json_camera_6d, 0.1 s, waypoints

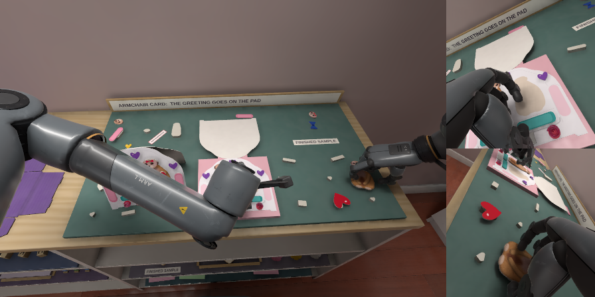R 400 83 608, -3 63 78, -94 -28 19, 32, tips 17 12 112, 27 77 115, 6 44 75, -13 40 66. L 54 114 559, 22 67 70, 20 67 -71, 20, tips 17 -23 108, 27 -75 110, 6 -44 75, -13 -40 66. Base. Camera 555, 0 -63 -77
{"right": {"position": [0.400, 0.083, 0.608], "rotation": [-0.336, 0.725, -0.601, -0.942, -0.276, 0.193], "gripper": 0.032, "thumb": [0.017, 0.012, 0.112], "index": [0.027, 0.077, 0.115], "middle": [0.006, 0.044, 0.075], "ring": [-0.013, 0.040, 0.066]}, "left": {"position": [0.054, 0.114, 0.559], "rotation": [0.953, -0.302, -0.015, 0.203, 0.674, -0.710], "gripper": 0.020, "thumb": [0.017, -0.023, 0.108], "index": [0.027, -0.075, 0.110], "middle": [0.006, -0.044, 0.075], "ring": [-0.013, -0.040, 0.066]}, "base": [0.000, 0.000, 0.000]}

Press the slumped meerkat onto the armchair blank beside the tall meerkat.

{"right": {"position": [0.400, 0.079, 0.606], "rotation": [-0.325, 0.730, -0.602, -0.945, -0.269, 0.184], "gripper": 0.037, "thumb": [0.017, 0.010, 0.114], "index": [0.027, 0.081, 0.115], "middle": [0.006, 0.044, 0.075], "ring": [-0.013, 0.040, 0.066]}, "left": {"position": [0.012, 0.053, 0.598], "rotation": [0.965, -0.254, 0.070, 0.225, 0.657, -0.720], "gripper": 0.018, "thumb": [0.017, -0.022, 0.109], "index": [0.027, -0.069, 0.109], "middle": [0.006, -0.044, 0.075], "ring": [-0.013, -0.040, 0.066]}, "base": [0.000, 0.000, 0.001]}
